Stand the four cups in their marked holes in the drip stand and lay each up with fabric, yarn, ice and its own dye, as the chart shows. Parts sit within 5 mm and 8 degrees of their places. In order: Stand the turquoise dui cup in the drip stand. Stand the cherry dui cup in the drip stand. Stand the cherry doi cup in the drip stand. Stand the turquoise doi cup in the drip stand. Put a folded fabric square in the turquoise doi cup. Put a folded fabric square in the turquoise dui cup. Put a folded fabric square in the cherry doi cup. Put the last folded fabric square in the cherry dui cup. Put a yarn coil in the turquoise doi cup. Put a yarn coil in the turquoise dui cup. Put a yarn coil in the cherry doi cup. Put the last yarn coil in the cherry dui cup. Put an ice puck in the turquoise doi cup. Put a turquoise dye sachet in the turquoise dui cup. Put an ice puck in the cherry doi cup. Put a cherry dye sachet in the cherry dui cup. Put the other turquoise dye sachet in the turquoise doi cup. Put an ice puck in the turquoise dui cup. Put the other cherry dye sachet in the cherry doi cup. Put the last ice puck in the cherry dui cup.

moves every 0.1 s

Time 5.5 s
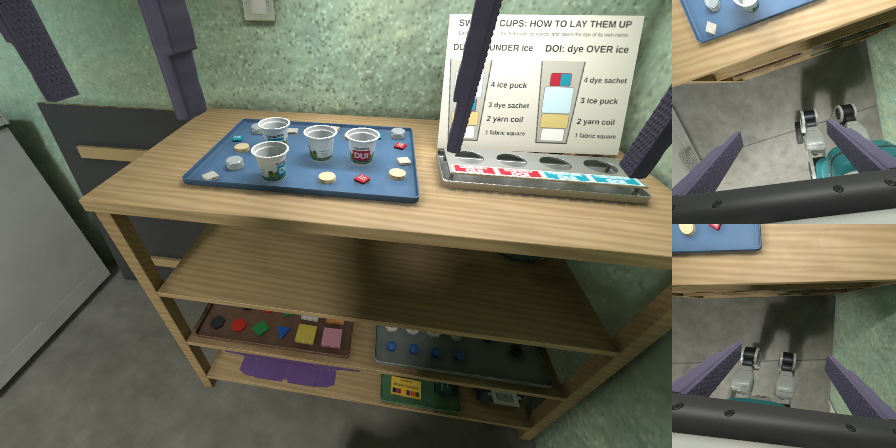C540 R542530310500600500595500468128e578477245 L454520315500600500595500468128e398478271 E518539

hold
R500498500 L500498500
R500494500e500494500 L500494500e500494500
R500488500e500486500 L500488500e500487500
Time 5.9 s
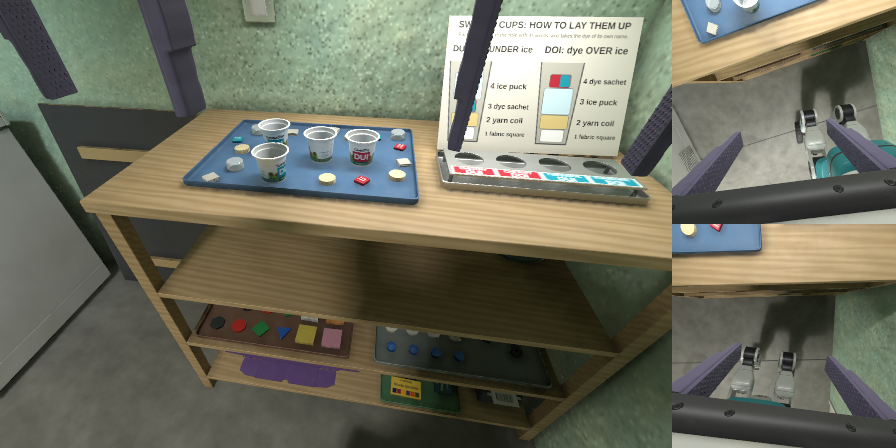C540 R542529310500600500595500468128e578477245 L454520315500600500595500468128e398478271 E518539

R500482500e500481500 L500482500e500481500
R500477500e499480500 L500477500e501479500
R500474500e498479501 L500474500e502478500
R500476500e499479500 L500477500e501479500
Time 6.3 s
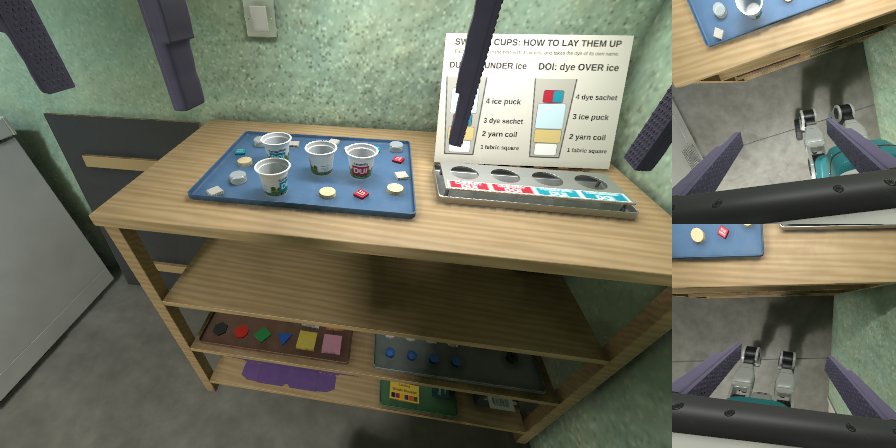C540 R542528310500600500595500468128e577478246 L454518315500600500595500468128e399478271 E518539

R500479500e500480500 L500479500e500479500
R500481500e500480500 L500480500e500480500
R500480500e500480500 L500480500e500480500
R500481500e501480500 L500481500e499480500
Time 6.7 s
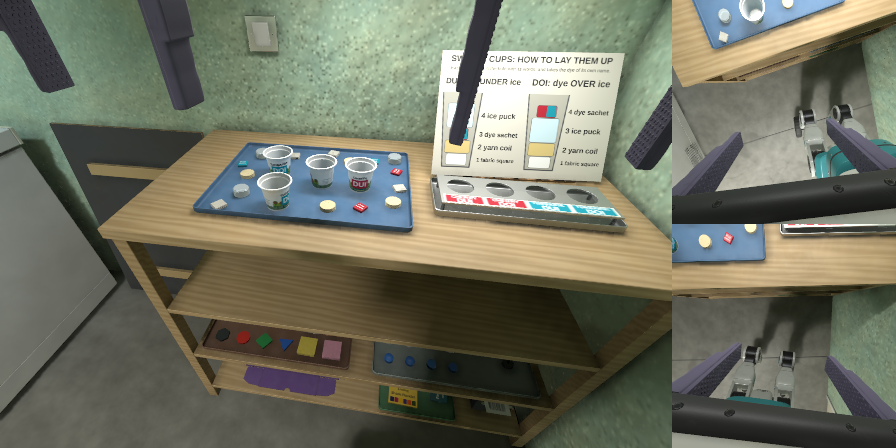C540 R542528310500600500595500468128e577477246 L454518315500600500595500468128e399478271 E518539

R500479500e500479500 L500479500e500479500
R500479500e500479500 L500479500e500479500
R500480500e500479500 L500480500e500479500
R500481500e501480500 L500480500e500480500
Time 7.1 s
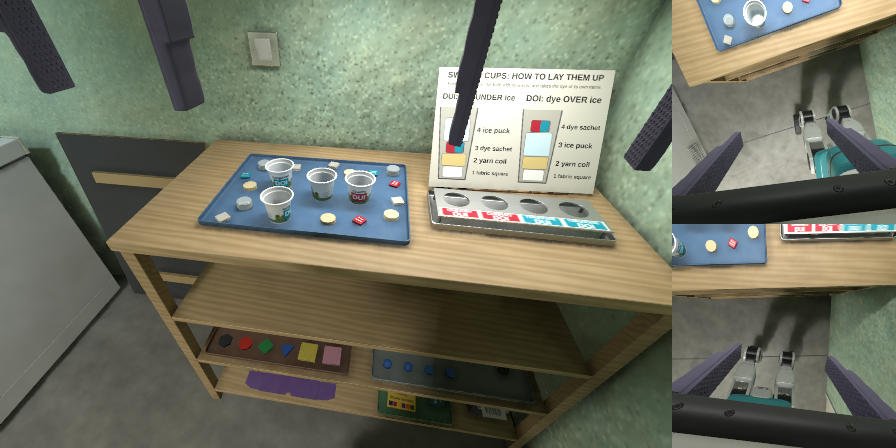C540 R542528310500600500595500468128e577478246 L454518315500600500595500468128e399478271 E518539

R500480500e501480500 L500480500e500480500
R500480500e500480500 L500480500e500480500
R500480500e500480500 L500481500e500480500
R500483500e501480500 L500484500e498481500
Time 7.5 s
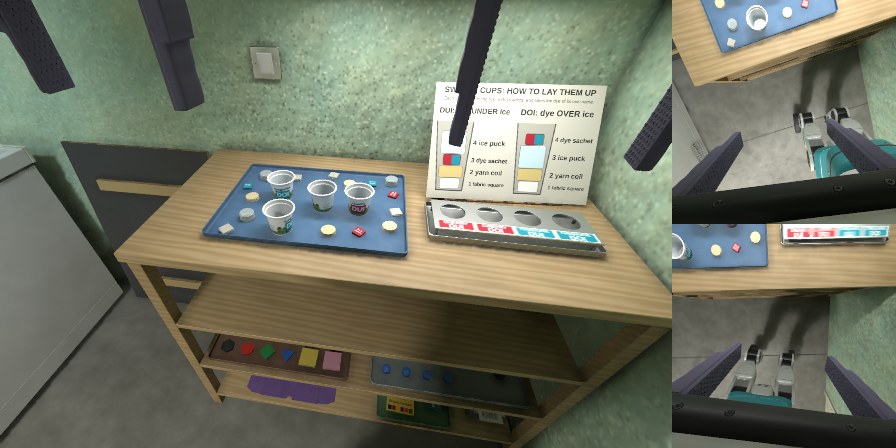C540 R542528310500600500595500468128e578476246 L454518315500600500595500468128e399477271 E518539

R500489500e502483500 L500489500e497485501
Le498493500
hold
hold
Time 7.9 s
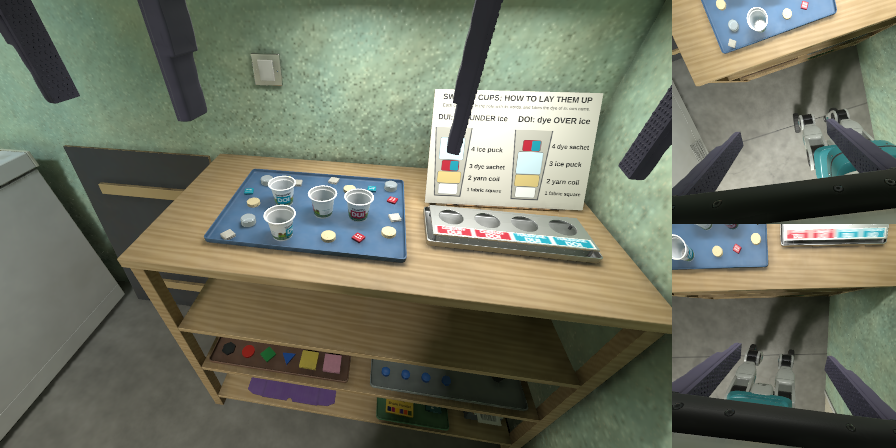C540 R542530310500600500595500468128e578477246 L454520315500600500595500468128e398478271 E518539

hold
hold
hold
B500500506
B500500516
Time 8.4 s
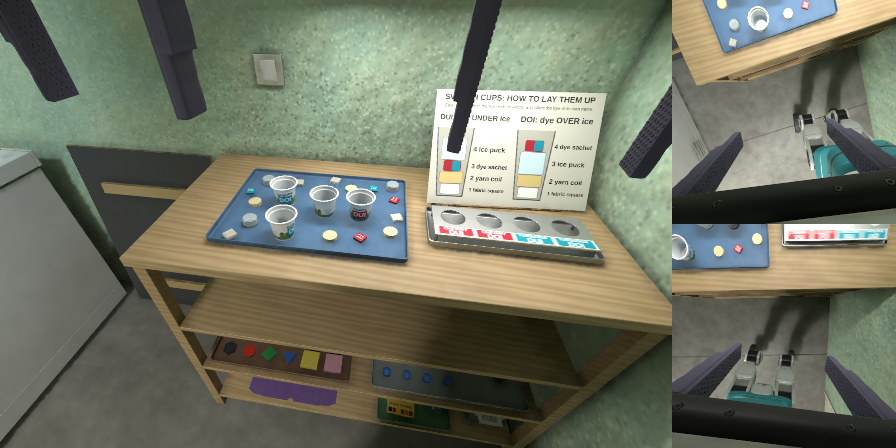C540 R542530310500600500595501468128e578477246 L454520315500600500595500468128e398478271 E518539

B500500528
L498500500 B500500538
R499500500 B500500548
B500500557
